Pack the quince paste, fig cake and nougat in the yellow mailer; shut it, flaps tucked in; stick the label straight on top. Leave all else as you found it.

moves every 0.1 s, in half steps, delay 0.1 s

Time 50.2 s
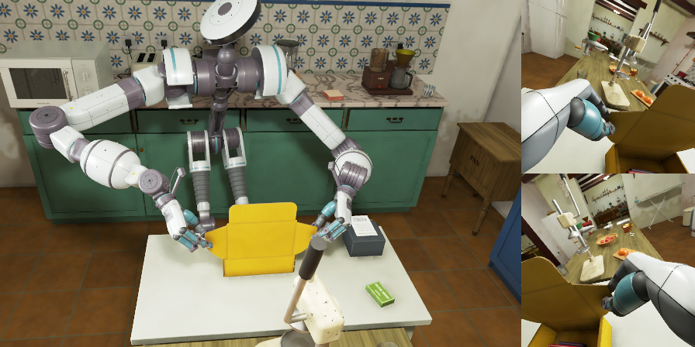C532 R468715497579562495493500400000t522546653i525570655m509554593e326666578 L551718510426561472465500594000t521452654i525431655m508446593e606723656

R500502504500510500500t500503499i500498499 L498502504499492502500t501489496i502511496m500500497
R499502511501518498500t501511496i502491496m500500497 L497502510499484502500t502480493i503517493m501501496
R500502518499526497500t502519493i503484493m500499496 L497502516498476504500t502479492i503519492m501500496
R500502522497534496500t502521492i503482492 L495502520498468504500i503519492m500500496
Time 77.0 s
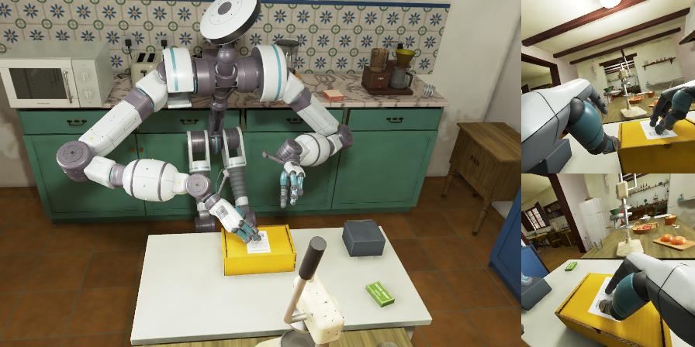C532 R504732527571570509522490403006t524540653i523577655m508554593e347694569 L533719556485568428466565568037t521482654i522402654m509446593e603728700

R503504499
R503496499t494499500
R503484499
R493468496502500501500t496496499i500502500
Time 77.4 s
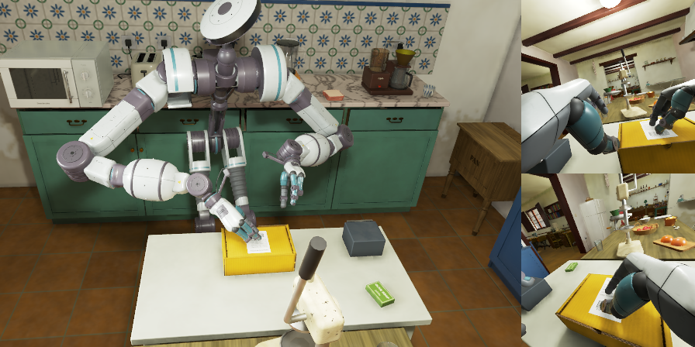C532 R505731527571570509522490403006t520540654i523577655m508554593e347694570 L533719555485568428466565568037t521482654i522402654m509446593e603728700

R475456497t501494500i500505500
R451448496504500500500t503491500i499509500 L499500502
R428444496507500499500t503490500i499511500e438428521
R414444494508500502500t501489500i498511500e430416530
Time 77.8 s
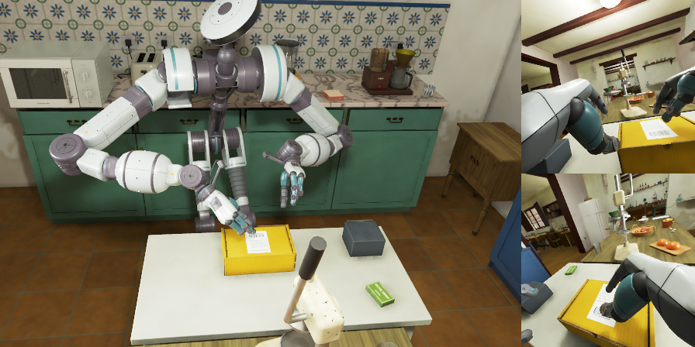C532 R497721527571570511522493403016t520532654i523583655m508554593e342687570 L533719555485567428466565568037t521482654i522402654m509446593e603728700

R410446494508500502500e428420543
R420454494508500502500t500495500i499504500e436432544
R437466496506500501500e453446537
R462478497
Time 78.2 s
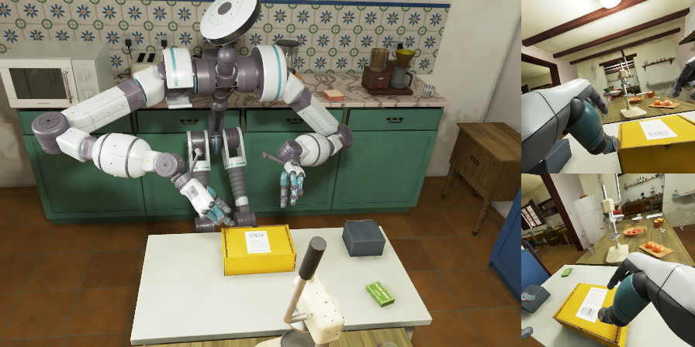C532 R479711526570570514521498402030t521523654i522592655m508554593e327671578 L533719556485567428466565568037t521482654i522402654m509446593e603728700

R483490498
hold
hold
hold
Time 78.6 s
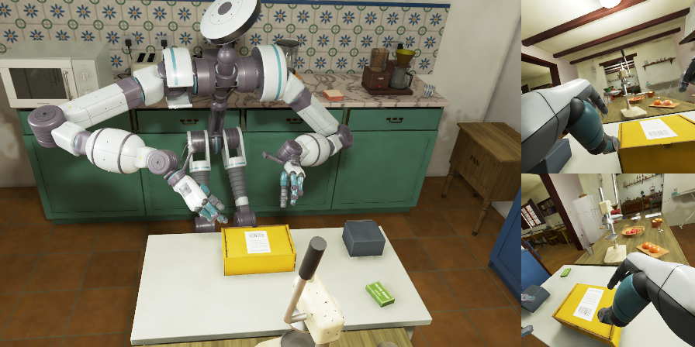C532 R476709526570570514522499402030t521523653i522593655m508554593e323666582 L533719555485568428466565568037t521482654i522402654m509446593e603728700

hold
hold
L499500502
hold
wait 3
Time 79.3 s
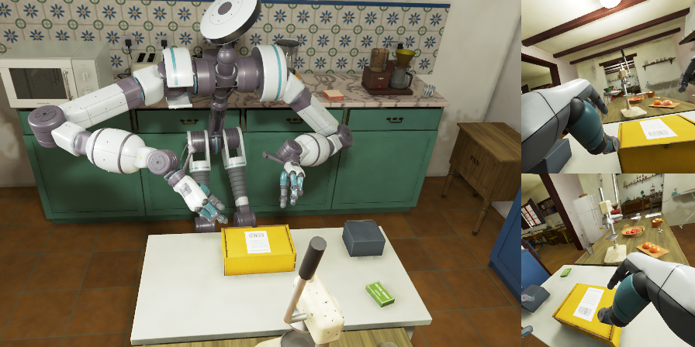C532 R476709526570570515522499402030t521523653i522593655m508554593e323666582 L533719556485568428466565568037t521482654i522402654m509446593e603728700

hold
hold
hold
hold
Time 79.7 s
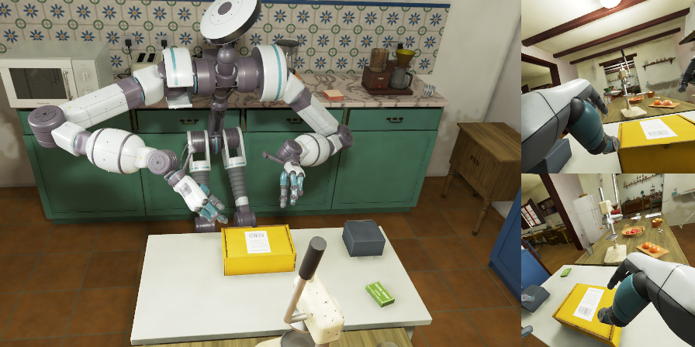C532 R476709525570570515522499402030t521523653i522593655m508554593e323666582 L533719556485568428466565568037t521482654i522402654m509446593e603728700

hold
hold
hold
hold
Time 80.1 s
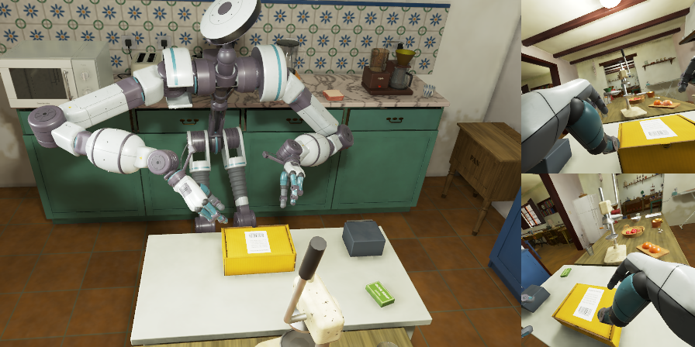C532 R476709526570570515522499402030t521523653i522593655m508554593e323666582 L533719556485568428466565568037t521482654i522402654m509446593e603728700

done
